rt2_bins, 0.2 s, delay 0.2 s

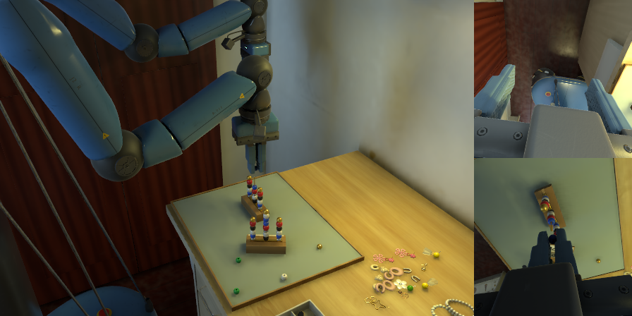R 497 -140 140, 0 0 -100, 99 -12 0, 10. L 645 204 197, 0 0 -100, 0 -100 0, 94. Base. Camera 141 -957 695, 30 80 -51, 93 -37 -3

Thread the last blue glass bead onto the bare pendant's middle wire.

0 128 128 128 128 128 135 234 128 128 128 128 128 128 0 128 128 128
